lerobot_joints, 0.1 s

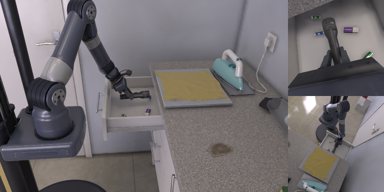R joints -57 49 101 -75 28 -56, 398 341 73, 56 3 -83, 3 -100 -2, 29. Torso joints 511. Camera 355 -882 821, 8 85 -52, 100 -9 1
{"j1.pos": -57.4, "j2.pos": 49.1, "j3.pos": 101.4, "j4.pos": -74.8, "j5.pos": 27.9, "j6.pos": -56.1, "grip.pos": 26, "t1.pos": 510.9}

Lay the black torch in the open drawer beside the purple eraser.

{"j1.pos": -57.3, "j2.pos": 51.1, "j3.pos": 100.0, "j4.pos": -74.3, "j5.pos": 28.8, "j6.pos": -55.6, "grip.pos": 0, "t1.pos": 511.0}
